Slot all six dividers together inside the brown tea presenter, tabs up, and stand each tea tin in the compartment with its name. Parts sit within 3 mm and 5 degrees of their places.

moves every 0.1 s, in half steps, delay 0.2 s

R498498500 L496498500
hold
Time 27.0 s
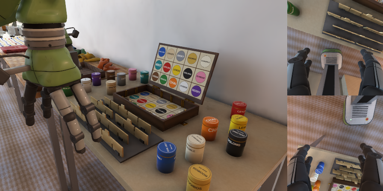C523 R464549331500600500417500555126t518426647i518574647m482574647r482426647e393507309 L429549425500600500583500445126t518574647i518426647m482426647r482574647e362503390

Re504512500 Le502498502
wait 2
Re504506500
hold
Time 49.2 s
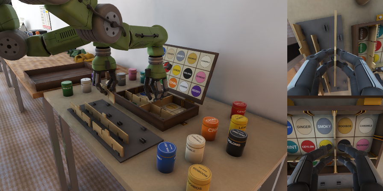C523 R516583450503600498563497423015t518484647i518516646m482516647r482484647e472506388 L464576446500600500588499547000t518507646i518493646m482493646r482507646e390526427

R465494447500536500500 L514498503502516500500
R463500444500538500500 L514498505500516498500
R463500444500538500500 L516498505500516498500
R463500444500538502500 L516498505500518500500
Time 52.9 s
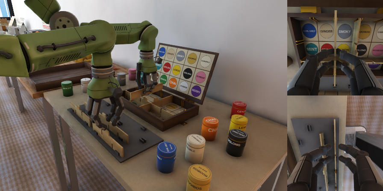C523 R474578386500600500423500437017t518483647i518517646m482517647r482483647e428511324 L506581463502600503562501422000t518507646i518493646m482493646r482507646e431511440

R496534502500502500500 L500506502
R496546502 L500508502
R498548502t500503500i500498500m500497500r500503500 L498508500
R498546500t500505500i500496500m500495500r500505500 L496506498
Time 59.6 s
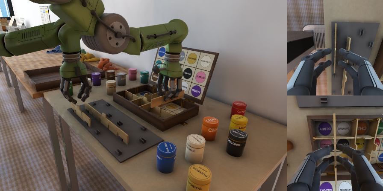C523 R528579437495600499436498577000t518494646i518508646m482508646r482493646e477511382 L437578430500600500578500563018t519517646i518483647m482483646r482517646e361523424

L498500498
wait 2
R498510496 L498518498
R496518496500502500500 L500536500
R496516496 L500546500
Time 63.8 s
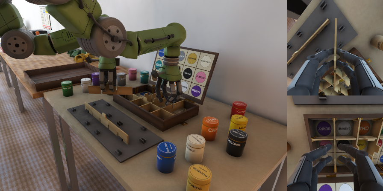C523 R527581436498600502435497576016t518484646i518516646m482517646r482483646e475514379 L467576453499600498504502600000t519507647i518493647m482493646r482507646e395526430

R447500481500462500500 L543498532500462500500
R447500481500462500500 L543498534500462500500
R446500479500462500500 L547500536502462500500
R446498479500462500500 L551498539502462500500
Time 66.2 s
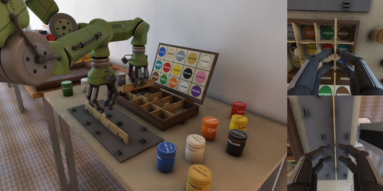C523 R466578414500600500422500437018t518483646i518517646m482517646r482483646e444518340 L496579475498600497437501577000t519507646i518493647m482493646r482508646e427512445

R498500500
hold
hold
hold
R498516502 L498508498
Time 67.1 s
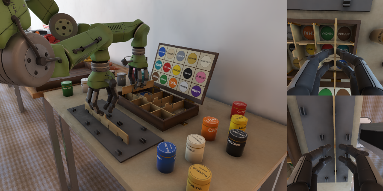C523 R466583414500600499422499437018t518483646i518517646m482517646r482483646e445519340 L496581475498600497437501578000t519507646i518493647m482493646r482508646e427513445

R498540498 L498510500i500528483r500480490
R498524498t500505500i500495500m500495500r500505500 L500508500
R498508500t500505500i500495500m500495500r500505500 L502504502
Rt500505500i500495500m500495500r500505500 L502504502
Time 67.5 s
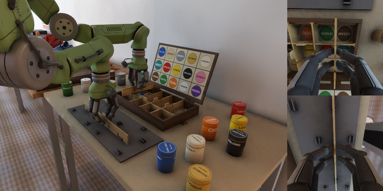C523 R466592414500600499422499437009t518488646i518513647m482513646r482487647e445521341 L496583475498600497437501578000t519507646i518493647m482493646r482508646e427512446

Rt500505500i500495500m500495500r500505500 L500506500
Rt500499500i500498500m500499500r500505500 L498506498502500498500
Rt500504498i500494497m500494497r500506497 L496504498502500496500
Rt500511494i500485492m500484492r500514492
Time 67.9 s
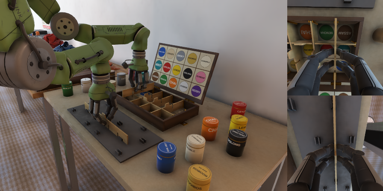C523 R466592414500600500422500437001t518492647i518509647m482509647r482491647e445521341 L497585475498600497437501578000t519507646i518493647m482493646r482508646e428512446

Rt500517491i500477487m500476487r500522487
Rt500517491i500477487m500476487r500523487
hold
hold
R498480498 L496510498t500481490m500521489r500481491
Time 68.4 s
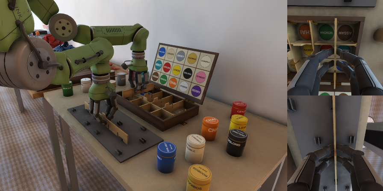C523 R466593414500600500422500437000t518493646i518507646m482507646r482493646e445521341 L497585475500600498437502578000t519507646i518493647m482493646r482508646e427513445

R498462498 L496520498
R498442500 L496524498502500498500
R498434500 L498522498
R498436500 L498522498
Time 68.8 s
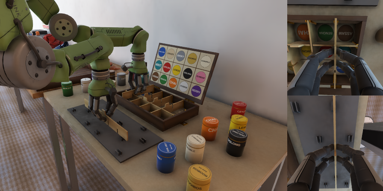C523 R466588414500600500422500437000t518493646i518507646m482507646r482493646e445520340 L496588475500600498437502578000t519507646i518493647m482493646r482508646e427513445

R498450500500504500500 L498518500
R500472500500528500500 L498510500
R498490500500556500500 Lt500485492i500522488m500516492r500485493
R498498500498586500500 Lt500495498i500508497m500506498r500495498
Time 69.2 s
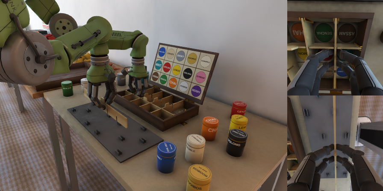C523 R466576414500600501421500439000t518493646i518507646m482507646r482493646e445518340 L496592475500600498437501578000t519507646i518493647m482493646r482508646e427513445

R498500500498604500500 Lt500501500i500499500m500499500r500501500
R500500500500614500500 L498500500t500501500i500499500m500499500r500501500
R500500500500616500500 L498498500t500502500i500498500m500498500r500501500
R498498500500616500500 L498484500t500502500i500498500m500498500r500502500
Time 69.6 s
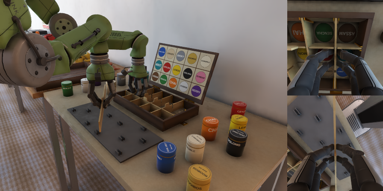C523 R466576414500600500400500497000t518493646i518508646m482507646r482493646e445519341 L496592475500600499437501578001t519509647i518492647m482492647r482509647e427513445

R498498500500614500500 L498466500t500505500i500494500m500494500r500506500
R498500498500614500500 L498448498t500507500i500492500m500492500r500508500
R498500498500614500500 L498438500t500501500i500498500m500498500r500501500
R498498500500604500500 L494432503500502500500t500504500i500495500m500495500r500504500
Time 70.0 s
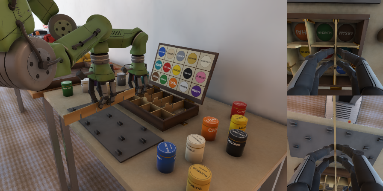C523 R466576414500600500430500571000t518493646i518508646m482507646r482493646e445521341 L496588475500600499437501578009t519513647i518488647m482488647r482513647e426513445

R502498504500590500500 L483432512500506502500t500508500i500491500m500491500r500508500
R517500516500566500500 L461452535500518502500t500515500i500485500m500485500r500515500
R533500531500544500500 L437476556500528502500t500515500i500485500m500484500r500516500
R546500544500536500500 L419494569500532500500r500511500
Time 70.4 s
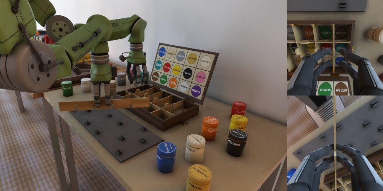C523 R467576415500600500492500600000t518493646i518508646m482507646r482493646e445522341 L494575477501600499440501580024t519520647i518480647m482481647r482520647e424514445

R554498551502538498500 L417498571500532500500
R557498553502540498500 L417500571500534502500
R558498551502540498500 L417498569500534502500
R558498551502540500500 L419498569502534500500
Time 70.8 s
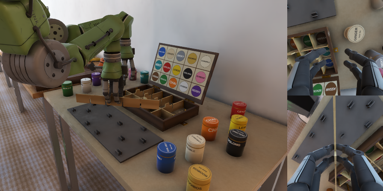C523 R477576424500600500520500598000t518493646i518508646m482507646r482493646e448523351 L479573491501600499459502591049t519532647i518468647m482467647r482533647e416517447

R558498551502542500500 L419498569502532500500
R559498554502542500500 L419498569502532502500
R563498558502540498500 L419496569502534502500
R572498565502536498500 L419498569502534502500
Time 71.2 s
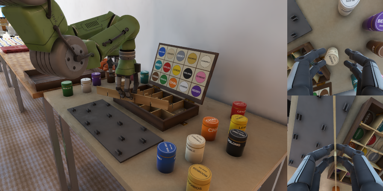C523 R489576435499600501547500588000t518493646i518508646m482507646r482493646e454523364 L462573505501600499482501598049t519533647i518468647m482467647r482533647e409519450

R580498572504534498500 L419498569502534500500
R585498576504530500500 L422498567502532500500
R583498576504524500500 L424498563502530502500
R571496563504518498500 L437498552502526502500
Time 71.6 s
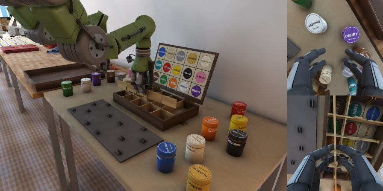C523 R504576449500600502568499573000t518493646i518508646m482507646r482493646e464518379 L446573520501600499506501600049t519533647i518468647m482467647r482533647e404518455

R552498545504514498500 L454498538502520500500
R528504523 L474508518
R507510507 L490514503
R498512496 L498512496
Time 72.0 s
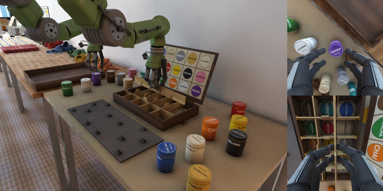C523 R518576462499600503577499564000t518493646i518508646m482507646r482493646e475509394 L434573530500600499522500597049t519533647i518468647m482467647r482533647e401517460

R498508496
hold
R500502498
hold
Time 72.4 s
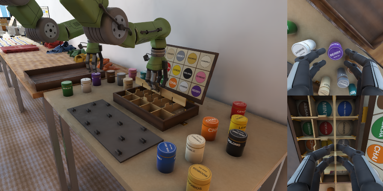C523 R518579462500600504577498564000t518493646i518508646m482507646r482493646e476508395 L434575530500600500522500597049t519533647i518468647m482467647r482533647e400517461

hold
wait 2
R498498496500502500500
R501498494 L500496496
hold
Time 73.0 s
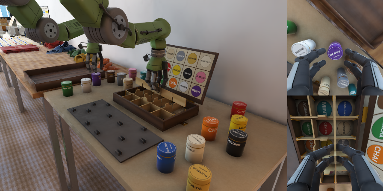C523 R518579462500600504577498564000t518493646i518508646m482507646r482493646e476508395 L434575530500600500522500597049t519533647i518468647m482467647r482533647e400517460

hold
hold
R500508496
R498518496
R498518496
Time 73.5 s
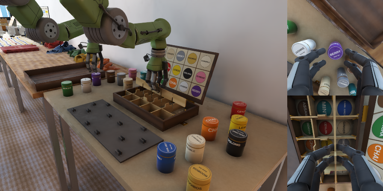C523 R518579462500600504578498563000t518493646i518508646m482507646r482493646e476508395 L434575530500600500522500597049t519533647i518468647m482467647r482533647e400517460

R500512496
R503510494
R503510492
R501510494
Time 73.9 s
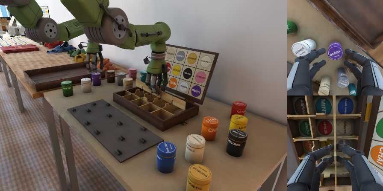C523 R518582461500600504577498563000t518493646i518508646m482507646r482493646e476508395 L434575530500600500522500597049t519533647i518468647m482467647r482533647e400517460

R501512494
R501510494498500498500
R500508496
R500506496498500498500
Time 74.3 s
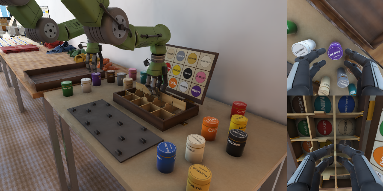C523 R518585461500600504577498563000t519493646i518507646m482507646r482493646e476508395 L434575530500600500522500598049t519533647i518468647m482467647r482533647e400517460

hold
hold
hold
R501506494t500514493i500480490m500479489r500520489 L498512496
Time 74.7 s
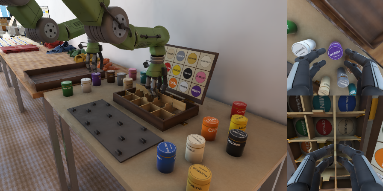C523 R518586461502600502577498563000t519493646i518508646m482507646r482493646e476508396 L434575530500600500522500597049t519533647i518468647m482467647r482533647e400517460

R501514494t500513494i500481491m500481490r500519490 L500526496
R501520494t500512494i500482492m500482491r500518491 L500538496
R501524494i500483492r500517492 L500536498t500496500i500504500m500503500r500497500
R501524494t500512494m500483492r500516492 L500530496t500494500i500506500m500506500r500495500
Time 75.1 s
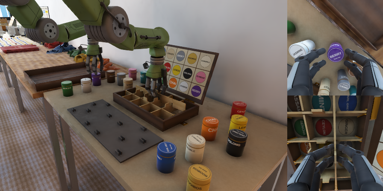C523 R518588462502600502577497563000t519493646i518508646m482507646r482493646e477507396 L434579530500600500522500597049t519533647i518468647m482467647r482533647e400517460

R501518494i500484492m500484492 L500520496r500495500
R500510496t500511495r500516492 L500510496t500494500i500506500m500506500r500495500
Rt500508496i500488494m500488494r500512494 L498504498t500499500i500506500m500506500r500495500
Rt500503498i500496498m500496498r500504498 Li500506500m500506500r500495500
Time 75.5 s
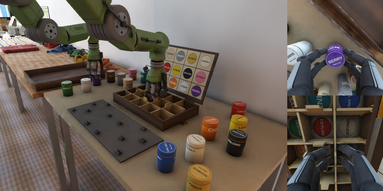C523 R518592462502600502577498563000t519493646i518508646m482507646r482493646e477506398 L434585530500600500522500597039t519527647i518473647m482472647r482529647e400517460

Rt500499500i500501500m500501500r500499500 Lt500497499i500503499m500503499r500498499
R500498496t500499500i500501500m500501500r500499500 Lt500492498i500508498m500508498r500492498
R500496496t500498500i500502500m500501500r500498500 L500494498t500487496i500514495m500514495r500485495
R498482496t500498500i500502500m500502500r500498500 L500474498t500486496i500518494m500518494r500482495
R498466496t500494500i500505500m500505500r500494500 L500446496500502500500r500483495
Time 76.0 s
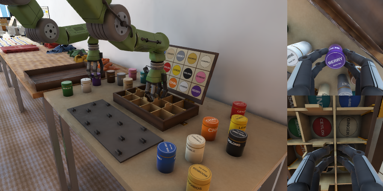C523 R518592461502600502577498563002t519492646i518510647m482509646r482491646e478506398 L434586530500600500522500597035t519526647i518475647m482474647r482527647e400517460

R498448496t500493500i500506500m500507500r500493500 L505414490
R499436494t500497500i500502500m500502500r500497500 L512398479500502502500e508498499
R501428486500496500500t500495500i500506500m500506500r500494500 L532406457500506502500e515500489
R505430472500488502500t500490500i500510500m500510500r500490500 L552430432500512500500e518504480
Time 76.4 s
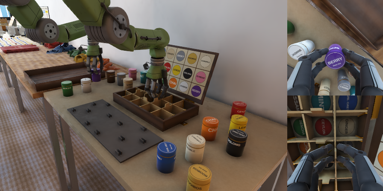C523 R518587461502600502577497563012t519486646i518514647m482513646r482487646e476508396 L434576530500600500523500597032t519524646i518476647m482475647r482525646e400517460

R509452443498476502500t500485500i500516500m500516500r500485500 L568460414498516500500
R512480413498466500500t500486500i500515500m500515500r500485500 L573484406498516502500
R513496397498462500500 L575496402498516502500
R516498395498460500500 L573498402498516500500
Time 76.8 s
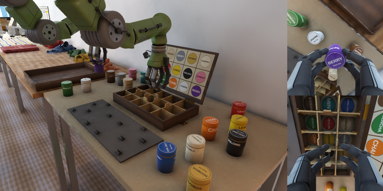C523 R519574456501600503572497569032t519476646i518523647m482523646r482477646e474511390 L443562518500600501530499595032t519524646i518476647m482475647r482525646e402518455

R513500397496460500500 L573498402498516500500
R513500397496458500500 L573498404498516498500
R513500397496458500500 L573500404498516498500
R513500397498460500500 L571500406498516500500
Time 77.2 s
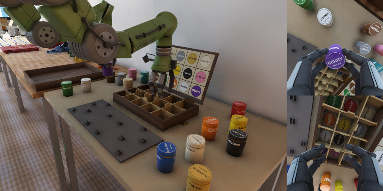C523 R522573435501600503550497586050t519467646i518533647m482533646r482467646e470517376 L459561499499600500540500592032t519524646i518476647m482475647r482525646e405520447

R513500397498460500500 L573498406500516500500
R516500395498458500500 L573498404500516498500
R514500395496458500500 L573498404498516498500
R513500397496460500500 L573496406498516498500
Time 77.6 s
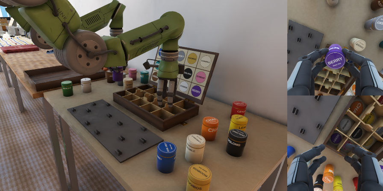C523 R525573414501600502524497597050t519467646i518533647m482533646r482467646e465520365 L474561480499600500550500586032t519524646i518476647m482475647r482525646e410519442

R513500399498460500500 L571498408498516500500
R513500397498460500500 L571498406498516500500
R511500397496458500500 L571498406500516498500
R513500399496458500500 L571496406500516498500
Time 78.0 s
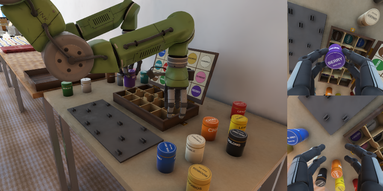C523 R528573394501600502495498600050t519467646i518533647m482533646r482467646e460521357 L489562460499600500560500580032t519524646i518476647m482475647r482525646e418517437

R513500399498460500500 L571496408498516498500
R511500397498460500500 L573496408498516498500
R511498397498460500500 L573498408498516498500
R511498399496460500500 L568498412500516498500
